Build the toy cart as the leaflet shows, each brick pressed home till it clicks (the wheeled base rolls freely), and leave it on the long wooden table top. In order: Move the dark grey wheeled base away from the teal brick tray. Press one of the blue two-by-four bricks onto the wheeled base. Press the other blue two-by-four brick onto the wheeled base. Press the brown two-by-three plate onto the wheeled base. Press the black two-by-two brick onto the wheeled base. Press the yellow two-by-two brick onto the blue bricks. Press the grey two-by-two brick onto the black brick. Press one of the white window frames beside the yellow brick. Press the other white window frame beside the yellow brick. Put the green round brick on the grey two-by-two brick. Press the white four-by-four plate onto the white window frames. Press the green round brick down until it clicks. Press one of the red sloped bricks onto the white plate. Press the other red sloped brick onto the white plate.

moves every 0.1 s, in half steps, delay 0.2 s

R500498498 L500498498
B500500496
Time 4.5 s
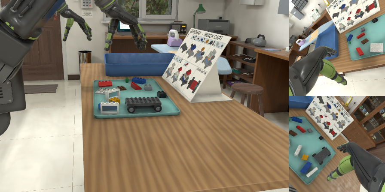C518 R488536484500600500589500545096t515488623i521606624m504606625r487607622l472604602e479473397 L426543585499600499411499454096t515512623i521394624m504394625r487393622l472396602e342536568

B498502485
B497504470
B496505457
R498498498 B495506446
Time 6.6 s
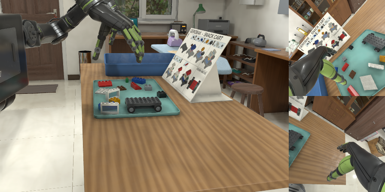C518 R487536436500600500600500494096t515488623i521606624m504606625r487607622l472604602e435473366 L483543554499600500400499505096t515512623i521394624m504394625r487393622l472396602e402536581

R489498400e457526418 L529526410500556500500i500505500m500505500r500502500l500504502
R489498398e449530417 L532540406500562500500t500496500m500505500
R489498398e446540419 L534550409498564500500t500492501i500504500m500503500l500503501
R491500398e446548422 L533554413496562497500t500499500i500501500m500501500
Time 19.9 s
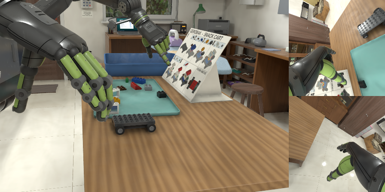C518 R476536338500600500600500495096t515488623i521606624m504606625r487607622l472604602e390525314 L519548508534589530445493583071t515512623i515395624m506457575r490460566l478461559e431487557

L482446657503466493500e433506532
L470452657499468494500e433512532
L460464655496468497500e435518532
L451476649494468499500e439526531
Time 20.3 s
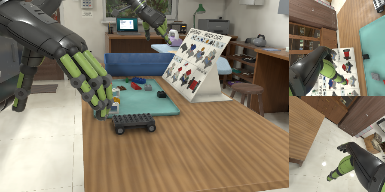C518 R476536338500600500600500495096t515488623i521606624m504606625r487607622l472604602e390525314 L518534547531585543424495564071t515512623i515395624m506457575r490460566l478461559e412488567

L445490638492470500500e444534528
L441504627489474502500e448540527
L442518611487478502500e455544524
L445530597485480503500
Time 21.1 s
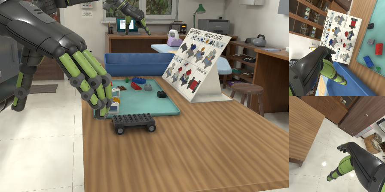C518 R475536338500600500600500495096t515488623i521606624m504606625r487607622l472604602e390525314 L495537596516592535406503535071t515512623i515395624m506457575r490460566l478461559e394505578

L484558521482500507500e508554512
L492556511482502507500e515550509
L500552500484504507500e519542506
L506548491486508508500e522542504
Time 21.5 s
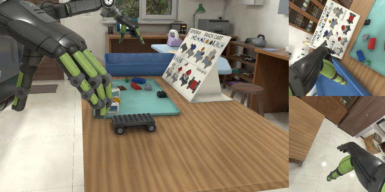C518 R475536338500600500600500495096t515488623i521606624m504606625r487607622l472604602e390525314 L489550605510597521405503531071t515512623i515395624m506457575r490460566l478461559e393518581

L511542486487510506500e526536501
L516532483489510506500
L516528479491510506500
L519522475491512504500
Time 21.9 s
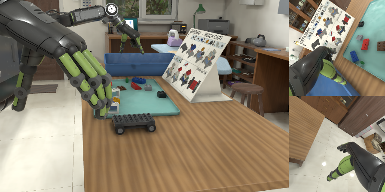C518 R475536338500600500600500495096t515488623i521606624m504606625r487607622l472604602e390525314 L490561603506599510407502536071t515512623i515395624m506457575r490460566l478461559e398526582

L519514477493512503500e529516497
Re498498500 L518508479495510503500e527504497
Re500502500 L518506479497510504500e525500497
L518502481498510502500e525506499
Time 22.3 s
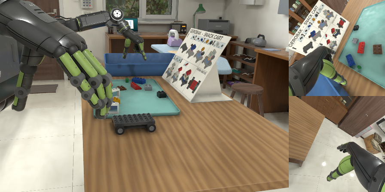C518 R475536338500600500600500495096t515488623i521606624m504606625r487607622l472604602e390525314 L494567598503600502410502544071t515512623i515395624m506457575r490460566l478461559e405532581

L514500482498508502500e521506498
L511498486500506502500e517502497
L510496490500506502500e515498499
L508496489e513496498
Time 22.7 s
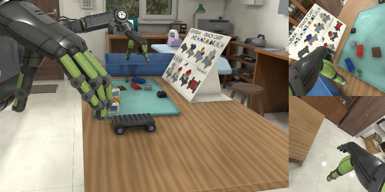C518 R475536338500600500600500495096t515488623i521606624m504606625r487607622l472604602e390525314 L497568594501600500413501550071t515512623i515395624m506457575r490460566l478461559e410532580

L505496493500502500500
L501498496500502500500
hold
hold
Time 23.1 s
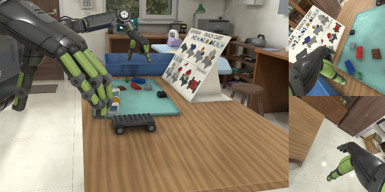C518 R476536338500600500600500495096t515488623i521606624m504606625r487607622l472604602e390525314 L499567592500600500415500553071t515512623i515395624m506457575r490460566l478461559e413532580

L500498500
hold
L500504498t500493501i500508501
L500524498t500489501i500512501
L500542500t500486501i500512501
L500548500t500489500i500508499
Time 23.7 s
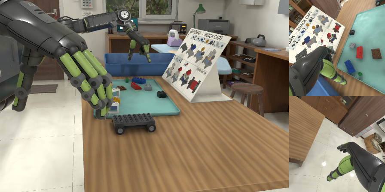C518 R475536338500600500600500495096t515488623i521606624m504606625r487607622l472604602e390525314 L499568592500600500415500553068t515510624i515397625m506457575r490460566l478461559e413532580

L500544498t500495500i500502499
L500534498t500497500i500501500
L500522500i500502500
L498510500
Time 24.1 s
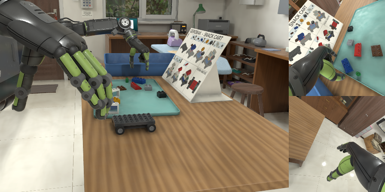C518 R475536338500600500600500495096t515488623i521606624m504606625r487607622l472604602e390525314 L500578591500600500415500553047t515496624i515410625m506457575r490460566l478461559e412534580

hold
hold
L500498498
hold
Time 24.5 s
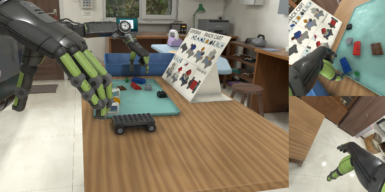C518 R475536338500600500600500495096t515488623i521606624m504606625r487607622l472604602e390525314 L499581592500600500415500553045t515495624i515412625m506457575r490460566l478461559e412534580

hold
hold
hold
hold
L502498498
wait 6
L498512491
L494526487502500500500
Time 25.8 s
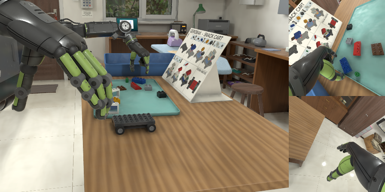C518 R475536338500600500600500495096t515488623i521606624m504606625r487607622l472604602e390525314 L500581591500600500415500553045t515495624i515412625m506457575r490460566l478461559e412534580

L494532489
L497532493
L499528496
L500520498
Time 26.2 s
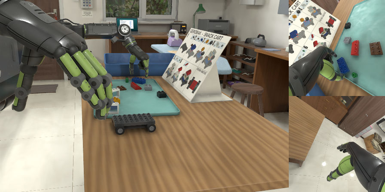C518 R475536338500600500600500495096t515488623i521606624m504606625r487607622l472604602e390525314 L499586590500600501415499553045t515495624i515412625m506457575r490460566l478461559e410534580

L500508498
hold
hold
L500498500
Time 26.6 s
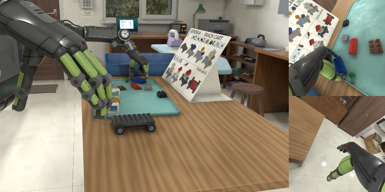C518 R476536338500600500600500495096t515488623i521606624m504606625r487607622l472604602e390525314 L499591589500600501415500553045t515495624i515412625m506457575r490460566l478461559e410535580

Lt500496500i500505500
hold
Lt500496500i500505500
Lt500501500i500501500
Lt500494500i500507500m500500498r500500499
Lt501487499i501514499m501500497r500500497l501500497
Lt501481498i501517498m501500497
Lm500500497r500500497
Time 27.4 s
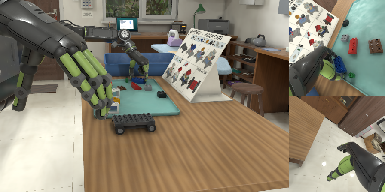C518 R475536338500600500600500495096t515488623i521606624m504606625r487607622l472604602e390525314 L499591589500600501415500553040t515492624i515417625m506457574r490460566l478461559e410535580

Lt501481498i501519498m500500497r500500497l501500498
Lm500500497l501500498
Lm500500497r500500497l500500498
L498494500m500500497r500500497l500500498
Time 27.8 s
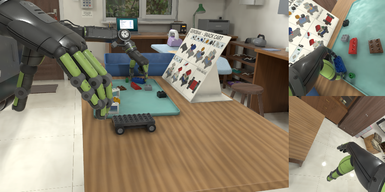C518 R475536338500600500600500495096t515488623i521606624m504606625r487607622l472604602e390525314 L499591589500600501415500553038t515490624i515417625m506457570r490460562l479461556e410535580

L498478500
L499458494500504500500m500500497r500499497l500499498
L499442471500522500500
L501438441500542500500
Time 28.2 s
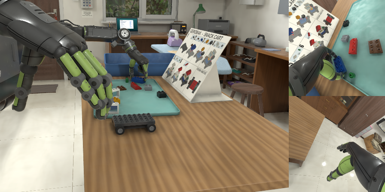C518 R476536338500600500600500495096t515488623i521606624m504606625r487607622l472604602e390525314 L499589589500600500415500553038t515490624i515418625m506457567r490460559l479461553e410535580

L502456407500556500500m500499498r500499499l500499499
L500478384500562500500
L500490374500566500500e539506489
L500490374500566500500r499499499l500499499
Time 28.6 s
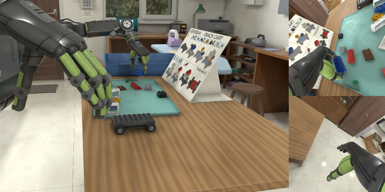C518 R475536338500600500600500495096t515488623i521606624m504606625r487607622l472604602e390525314 L499578577500600501433500574038t515490624i515418625m506456564r490459557l478459552e413535579

L500490374500564502500
L500494374500564502500
L500494374500564500500
L500496374500566500500e575508457
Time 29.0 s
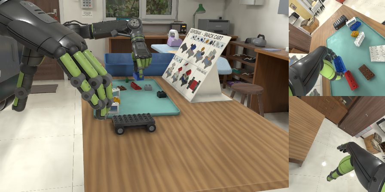C518 R476536338500600500600500495096t515488623i521606624m504606625r487607622l472604602e390525314 L499576549500600501477499597039t515490624i515418625m506456563r490458556l478458551e423537576

L500496374500566502500
L499496376500564502500t500482499m500499500r500499500
L499498376500564500500
L500496374498564500500
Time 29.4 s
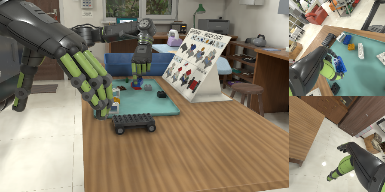C518 R476536338500600500600500495096t515488623i521606624m504606625r487607622l472604602e390525314 L499575521501600501527499596039t515490624i515418625m506456563r490458556l478458551e440539566

L497496375498564502500e580500403
L497498377500564500500e572482398
L499502378500562500500e566470388
L499504386500558500500e554464386
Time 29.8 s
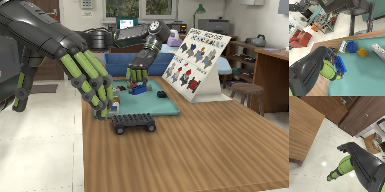C518 R476536338500600500600500495096t515488623i521606624m504606625r487607622l472604602e390525314 L499575493500600500570500572040t515491625i515418625m506455563r490457556l478458551e458541547

L497508398498552500500e541464392
L498510412498542498500e527476403
L499512431500524498500e517492420
L498514445
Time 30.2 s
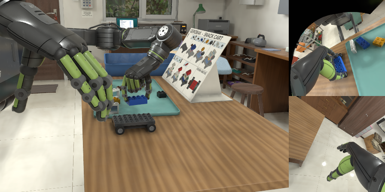C518 R476536337500600500600500495096t515488623i521606624m504606625r487607622l472604602e390525314 L499576468499600500594501534040t514491625i515418625m506455563r490457556l478458551e470534523

L497510461
L497510475498500500500
L498506487
hold
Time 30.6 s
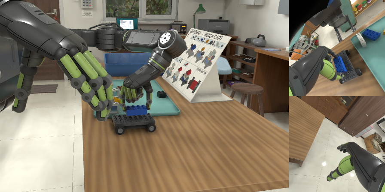C518 R476536338500600500600500495096t515488623i521606624m504606625r487607622l472604602e390525314 L498579454500600500597500524040t514491625i515418625m506455563r490457556l478458551e472534508

hold
hold
hold
hold
hold
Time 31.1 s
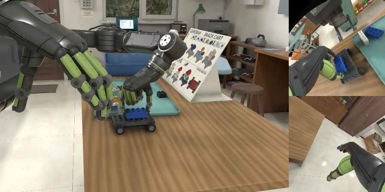C518 R476536338500600500600500495096t515488623i521606624m504606625r487607622l472604602e390525314 L499580453500600500597500524040t514491625i515418625m506455563r490457556l478458551e472534508

hold
hold
L497498504
hold
L497498504
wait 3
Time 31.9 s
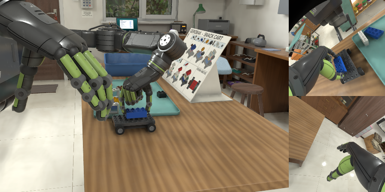C518 R476536338500600500600500495096t515488623i521606624m504606625r487607622l472604602e390525314 L498580453500600500597500524040t514491625i515418625m506455563r490457556l478458551e472534508

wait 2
L494502499
L491506496
L492506499
L496506501
L497504504
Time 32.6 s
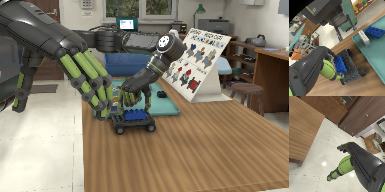C518 R476536338500600500600500495096t515488623i521606624m504606625r487607622l472604602e390525314 L497581452500600500597500524040t514491625i515418625m506455563r490457556l478458551e472535508

L500502502
L500502502
L498502502
hold
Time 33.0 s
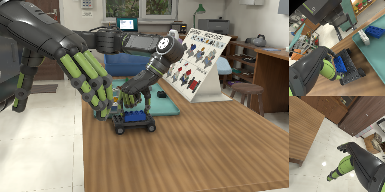C518 R476536338500600500600500495096t515488623i521606624m504606625r487607622l472604602e390525314 L497583452500600500597500524040t514491625i515418625m506455563r490457556l478458551e472535508

hold
hold
hold
hold
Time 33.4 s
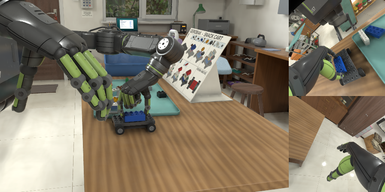C518 R476536338500600500600500495096t515488623i521606624m504606625r487607622l472604602e390525314 L497583452500600500597500524040t514491625i515418625m506455563r490457556l478458551e472536508

hold
L498504502t502470495i503528494m500501501l501501501
L498508502t504458489i505540488
L498512502t504457489i505541488
L500514502t503456488i504541487m500500499
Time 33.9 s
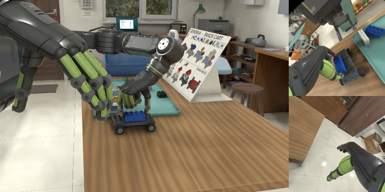C518 R476536338500600500600500495096t515488623i521606624m504606625r487607622l472604602e390525314 L497583452500600500597500524039t514491625i515418625m506455563r490457556l478458551e472536508

L499518504t503457488i503542487l500499500
L499522504500502498500
L498520502503500494500
L498520502504500491500
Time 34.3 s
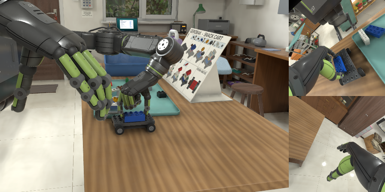C518 R475536338500600500600500495096t515488623i521606624m504606625r487607622l472604602e391525314 L497583452500600500597500524038t514490624i514418625m506455563r490457556l478459551e472536508

hold
hold
L503516505498500510500
L505518505496500520500
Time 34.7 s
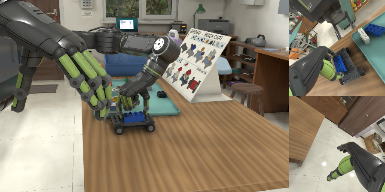C518 R475536338500600500600500495096t515488623i521606624m504606625r487607622l472604602e390525314 L497584452505600501597495524038t515489624i516418625m506455563r490457556l478458551e472536510

hold
L499516504
L495516503503502493500
L493516503505502483500e498490522
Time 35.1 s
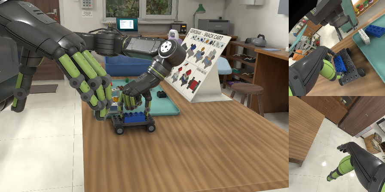C518 R475536338500600500600500495096t515488623i521606624m504606625r487607622l472604602e390525314 L497584452497600499597504524037t515489624i516417625m506455563r490457556l478458551e472537507

L495514503503500486500e501494515
L499514504501500496500
L501514504499500506500
L501514504498500510500
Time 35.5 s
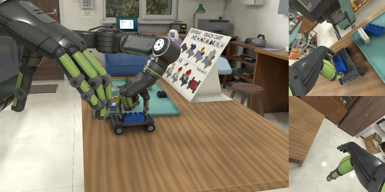C518 R475536338500600500600500495096t515488623i521606624m504606625r487607622l472604602e390525314 L497584452505600501597495523038t515489624i516418625m506455563r490457556l478458551e472535510

L502514502499500506500
hold
L499514504
hold
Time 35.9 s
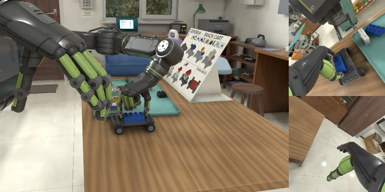C518 R475536338500600500600500495096t515488623i521606624m504606625r487607622l472604602e390525314 L497584452500600499597500524038t515489624i516418625m506455563r490457556l478458551e472536508

hold
hold
hold
L499510504t502469494i502531494
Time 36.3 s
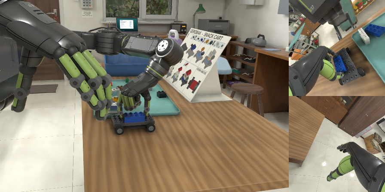C518 R475536338500600500600500495096t515488623i521606624m504606625r487607622l472604602e390525314 L497584452500600499597500524038t515489624i516418625m506455563r490457556l478458551e472536508

L499504504502500500500t500491500i500509500
L499502504t500501500i500499500
L498500502t501503500i501497500
Lt501505500i501495500m500500501
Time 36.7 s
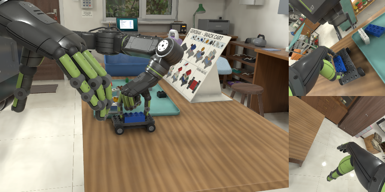C518 R476536338500600500600500495096t515488623i521606624m504606625r487607622l472604602e390525314 L497584452501600500597499524038t514490624i516417625m506455563r490457556l478458551e472536508

L498496502t501508500i500492500m500501505r500500503l500500503
L497482504t500505500i499494500m500500506r500501504l501502505
L498466502t500501500i499500500m500500506r500502507l501503506
L498462502t500498500m500500506
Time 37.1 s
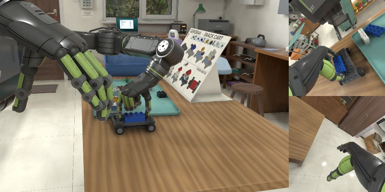C518 R476536338500600500600500495096t515488623i521606624m504606625r487607622l472604602e390525314 L497584452500600500597500524047t515496624i516411625m506456564r490457557l478458552e472536508

L498464502t500497500m500501505r500500503l500500502
L498478502r500500502l500500502
Lm500500502r500500502
hold
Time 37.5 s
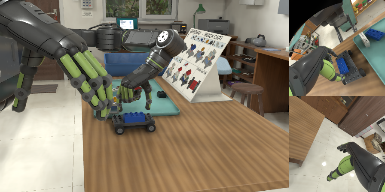C518 R476536338500600500600500495096t515488623i521606624m504606625r487607622l472604602e390525314 L497577452500600500597500524048t515496624i515411625m506456572r490459563l479461558e472533508

Lr500501501
Lr500501501
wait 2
L485484524500498500500e498476532
Re498500500 L471470547500494500500e491466568
L455468575500490500500e482476596
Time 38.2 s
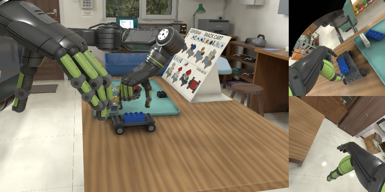C518 R476536338500600500600500495096t515488623i521606624m504606625r487607622l472604602e390525314 L497576452500600500597500524046t515495624i515411625m506456574r490460566l478461559e472533508

L444478593500488500500e468496616
L438488602498486500500e454502624
L438502600500488502500e446504614
L444512589500488502500
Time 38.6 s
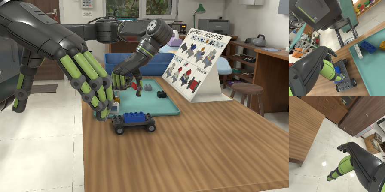C518 R476536338500600500600500495096t515488623i521606624m504606625r487607622l472604602e390525314 L489571467501600501595499530046t515495624i515411625m506456574r490460566l478461559e468528529

L451518578500490502500
L459524565500492502500
L469524553500494502500
L479524537
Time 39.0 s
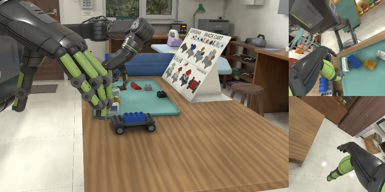C518 R476536338500600500600500495096t515488623i521606624m504606625r487607622l472604602e391525314 L477573486501600500592499538046t515495624i515411625m506456574r490460566l478461559e456530551

L486522522502498500500
L492512511
L497502504500500500500
hold
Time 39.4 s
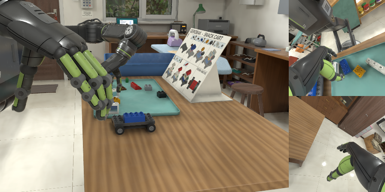C518 R476536338500600500600500495096t515488623i521606624m504606625r487607622l472604602e390525314 L472579495500600500591500541046t515495624i515411625m506456574r490460566l478461559e449533559

L500498502
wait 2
L500516500500498500500
L500534498e503508496
L500542500
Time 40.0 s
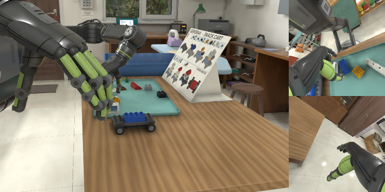C518 R476536338500600500600500495096t515488623i521606624m504606625r487607622l472604602e390525314 L471579495500600500591500541046t515495624i515411625m506456574r490460566l478461559e449533559

L500540500
L498532500
L498522502
L498512502
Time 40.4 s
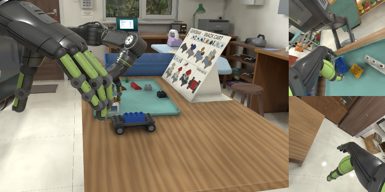C518 R476536338500600500600500495096t515488623i521606624m504606625r487607622l472604602e390525314 L472588495500600500591500542046t515495624i515411625m506456574r490460566l478461559e449536559

L500502502500498500500
hold
hold
Lt500495500i500505500
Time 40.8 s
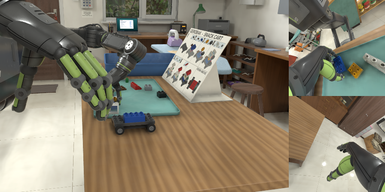C518 R476536338500600500600500495096t515488623i521606624m504606625r487607622l472604602e390525314 L472591495500600500591500542046t515495624i515411625m506456574r490460566l478461559e449537558

L498498502
Lt500495500i500505500
Lt500501500i500501500
Lt500494500i500507500m500500499r500500499
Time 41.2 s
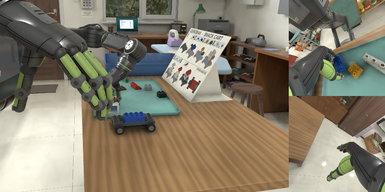C518 R476536338500600500600500495096t515488623i521606624m504606625r487607622l472604602e390525314 L472591495500600500590500543041t515492624i515415625m506456574r490460566l478461559e449537559

Lt501487499i501513499m500500497r500500497l501500498
Lt501481499i501518499
Lm500500497r500500497l501500497
Lt501481498i501518498m500500497r500500497
Lm500500497l501500498
Lm500500497r500500497l500500498
